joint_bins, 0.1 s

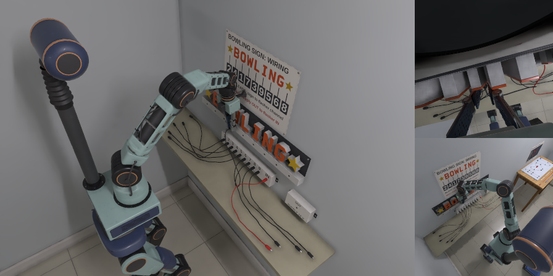R joints 20 32 40 93 -28 55 28, 582 81 235, 17 0 -99, 1 -100 0, 19. Torso joints 375. Base. Camera -145 -784 1205, 41 60 -68, 83 -56 1

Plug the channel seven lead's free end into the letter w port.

128 128 128 128 129 128 128 50 128 128 128 128
